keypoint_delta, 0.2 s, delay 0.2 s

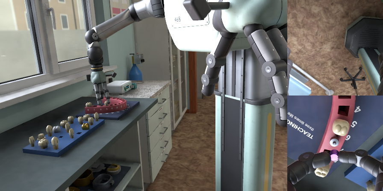R -247 311 1239, 0 100 -1, 37 -1 -93, 8, tips 0 -15 128, 23 78 145, 0 11 130, -23 79 145. L 131 91 325, 0 100 0, -43 0 90, 126, tips 0 76 145, 23 -74 147, 0 -74 147, -23 -74 147. Base. Camera 403, -2 24 97, 100 7 0

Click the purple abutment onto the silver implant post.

R500511500503500493497500508t500504498i500500500m500492496r500500500 L500500500 B500500500
